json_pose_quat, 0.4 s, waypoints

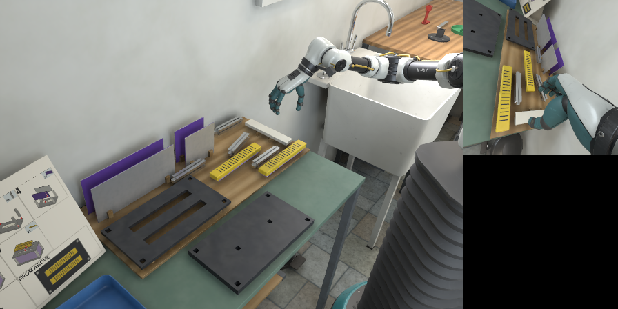R 463 -414 1038, -1 0 -100, 98 18 -1, 66, tips 15 6 124, 21 86 126, 4 89 125, -12 89 122, -27 91 109. Base. Camera 863 761 1742, -14 -79 -60, -99 15 4
{"arm": {"position": [0.463, -0.414, 1.038], "rotation": [0.003, -0.642, -0.767, 0.001], "gripper": 0.066, "thumb": [0.015, 0.006, 0.124], "index": [0.021, 0.086, 0.126], "middle": [0.004, 0.089, 0.125], "ring": [-0.012, 0.089, 0.122], "little": [-0.027, 0.091, 0.109]}, "base": [0.000, 0.000, 0.000]}

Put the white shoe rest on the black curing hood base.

{"arm": {"position": [0.487, -0.466, 0.983], "rotation": [0.001, -0.515, -0.857, 0.001], "gripper": 0.047, "thumb": [0.016, 0.024, 0.123], "index": [0.021, 0.076, 0.125], "middle": [0.004, 0.081, 0.125], "ring": [-0.012, 0.082, 0.122], "little": [-0.027, 0.083, 0.109]}}
